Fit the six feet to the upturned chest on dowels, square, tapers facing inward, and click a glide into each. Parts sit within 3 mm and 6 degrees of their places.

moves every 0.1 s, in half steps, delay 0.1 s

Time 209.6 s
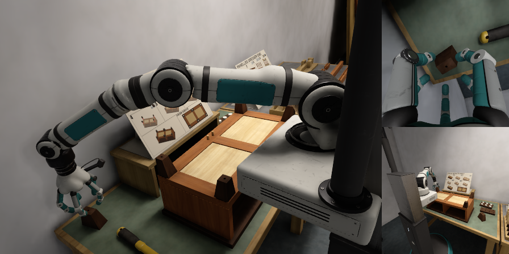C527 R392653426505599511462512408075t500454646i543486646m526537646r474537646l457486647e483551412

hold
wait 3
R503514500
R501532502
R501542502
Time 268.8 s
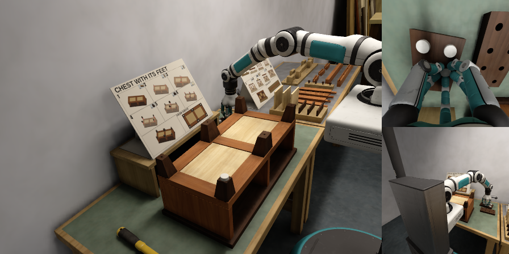C527 R537670596500600500502500400020t500482647i518495647m511514647r490515647l483494647e589558524

Ri493501499m500500499r499500499l500500499
Rt500503499i495501497m497496498r503496498l505501498
Rt500505498i494501496m496494497r504494497l507502497
Ri494501496
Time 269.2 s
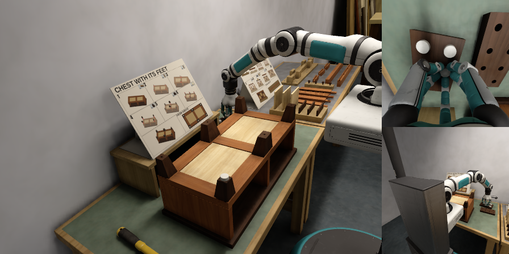C527 R537670596500600500502500400019t500482646i517496647m510514646r489514647l483494647e589559524

Rt500503499
hold
R502498496m496496498
R500490497i495501498
R502482499
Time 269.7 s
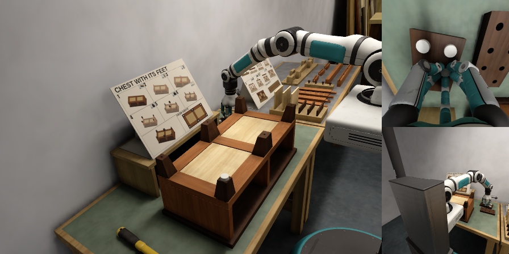C527 R537670596500600500502500400019t500482646i517495647m510514647r489514646l483494647e589558524

R502476499
R503474498
R502476499
R502484499
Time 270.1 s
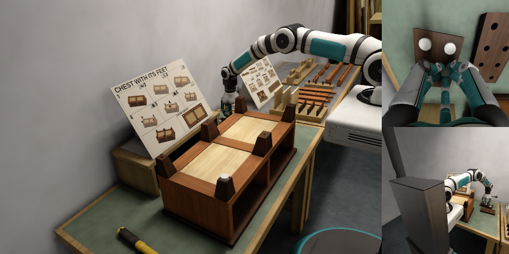C527 R537665596500600500502500400019t500482647i517495647m510514647r490514646l483494647e590554523

hold
hold
hold
R502484499
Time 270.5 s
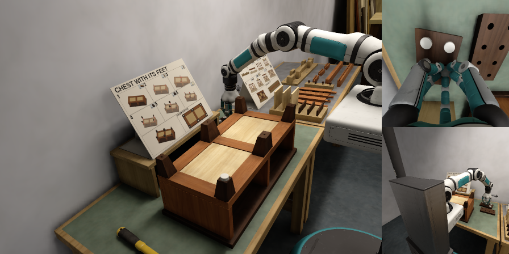C527 R537664596500600500502500400019t500482647i517495647m510514647r490514646l483494647e590553523

R502464496
R502434493500496500500
R502410486500492500500
R503390475500490500500
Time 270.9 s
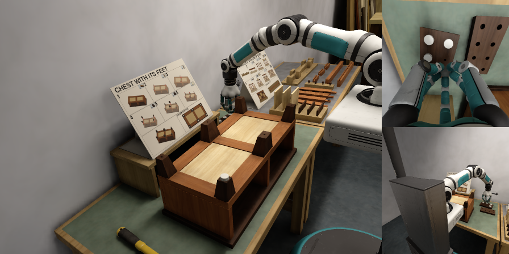C527 R537651595500600500505500400019t500482647i517495647m510514647r490514646l483494647e591543521

R505384461499488498500
R508386444499486498500
R507394430500486500500
R508404418500484500500
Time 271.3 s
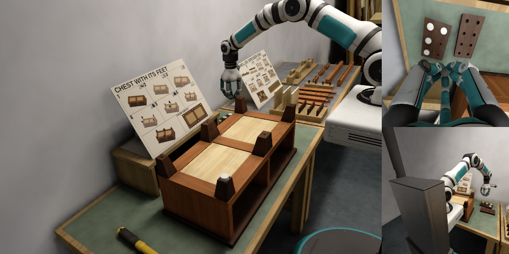C527 R538627583500600501515501401019t500482647i517495647m510514647r490514646l483494647e595520510

R510414407499484498500
R511426399497484500500
R511434392497482500500t500504498i495502498m496495497r503496498
R512444386499480498500
